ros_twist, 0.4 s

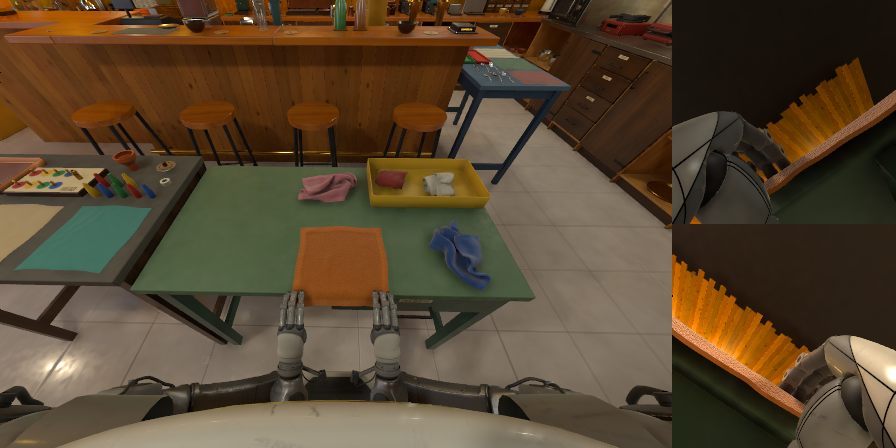R 372 -119 771, 99 0 -11, 11 1 99, 64, tips 12 12 134, 25 91 135, 7 91 135, -11 91 131. L 373 104 770, 99 0 -10, -10 0 -99, 64, tips 12 -12 134, 25 -92 136, 7 -92 136, -11 -90 131. Base. Head 0 50. Camera 129 0 1415, 64 0 -77, 0 -100 0

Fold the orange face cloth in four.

right_twist: {linear: {x: -0.001, y: 0.000, z: 0.010}, angular: {x: 0.00, y: -0.01, z: 0.00}}
right_gripper: {position: 0.058}
right_thumb: {thumb_x: -0.001, thumb_y: 0.007, thumb_z: -0.001}
right_index: {index_x: 0.000, index_y: 0.001, index_z: 0.000}
right_middle: {middle_x: 0.000, middle_y: 0.004, middle_z: 0.001}
right_ring: {ring_x: 0.000, ring_y: -0.008, ring_z: 0.000}
left_twist: {linear: {x: -0.004, y: -0.001, z: 0.010}, angular: {x: 0.00, y: -0.01, z: -0.01}}
left_gripper: {position: 0.060}
left_thumb: {thumb_x: -0.001, thumb_y: -0.006, thumb_z: -0.001}
left_index: {index_x: 0.000, index_y: -0.007, index_z: 0.000}
left_middle: {middle_x: 0.000, middle_y: -0.001, middle_z: 0.000}
left_ring: {ring_x: 0.000, ring_y: 0.009, ring_z: 0.000}
cmd_vel: {linear: {x: 0.000, y: 0.000}, angular: {z: 0.000}}
head: {pan: 0.00, tilt: 0.00}
